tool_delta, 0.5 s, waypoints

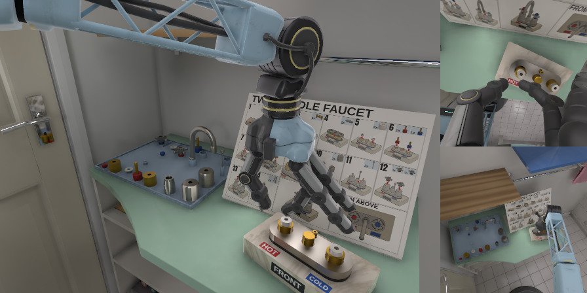R 103 303 423, 3 100 1, 89 -3 -46, 19, tips 0 -23 175, 30 122 160, 0 20 177, -30 123 159. Camera 1250, 0 40 92, 100 1 0

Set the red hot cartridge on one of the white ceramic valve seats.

R527382499499500487502t500499500i500505496m500501501r500503497
